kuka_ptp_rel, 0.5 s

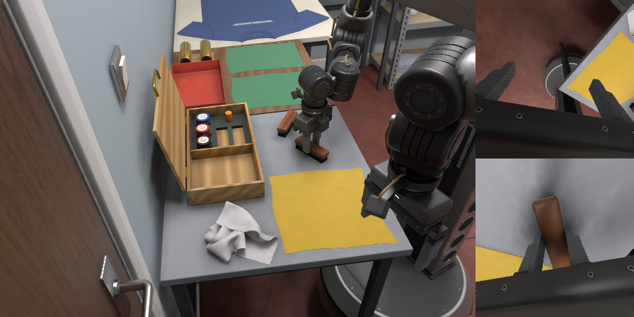R joints -3 17 -46 111 58 -101 66, 303 -193 831, 0 0 -100, -97 -24 0, 31. L joints 88 37 -104 108 -76 -6 160, 479 259 1036, 0 0 -100, 0 -100 0, 110. Torso joints 915. Camera 852 500 1553, -31 -69 -66, -89 46 -6

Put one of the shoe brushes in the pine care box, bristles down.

R: PTP_REL {A1 3.84, A2 8.78, A3 -2.69, A4 14.26, A5 -0.51, A6 -5.35, A7 11.01}
R: GRIP(0.0)
L: PTP_REL {A1 0.04, A2 0.05, A3 0.02, A4 -0.06, A5 0.00, A6 0.08, A7 -0.10}
